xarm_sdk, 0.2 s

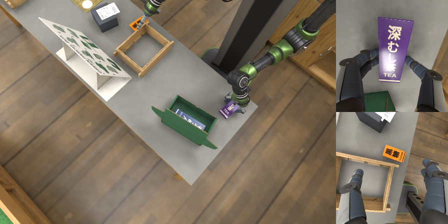R 361 -469 174, -8 -46 -89, -96 -21 20, 126, tips 0 -75 146, 12 73 147, -12 73 146. L 420 182 16, 0 0 -100, 21 98 0, 53, tips 0 35 145, 12 -35 146, -12 -35 146. Base. Camera 968 90 1167, -25 -14 -96, -61 79 5
right.set_servo_cartesian([360.9, -468.7, 174.0, 167.5, -24.9, -72.3])
right.set_gripper_position(850)
right.move_thumb(0.0, -74.8, 145.6)
right.move_index(11.5, 72.9, 146.5)
right.move_middle(-11.5, 73.4, 146.3)
left.set_servo_cartesian([419.8, 182.3, 16.3, -179.8, 0.0, 168.1])
left.set_gripper_position(360)
left.move_thumb(0.0, 35.3, 145.0)
left.move_index(11.5, -35.2, 146.2)
left.move_middle(-11.5, -35.2, 146.3)
base.move(0.0, 0.0, 0.0)

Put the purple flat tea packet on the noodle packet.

right.set_servo_cartesian([328.1, -540.1, 158.3, 178.2, -11.9, -96.4])
right.move_thumb(0.0, -74.3, 145.1)
right.move_index(11.5, 73.2, 146.4)
right.move_middle(-11.5, 73.3, 146.2)
left.set_servo_cartesian([419.6, 183.1, 15.2, -179.9, 0.0, 168.0])
left.set_gripper_position(259)
left.move_thumb(0.0, 25.0, 143.7)
left.move_index(11.5, -25.2, 145.2)
left.move_middle(-11.5, -26.2, 145.3)
base.move(-0.1, 0.1, 0.0)
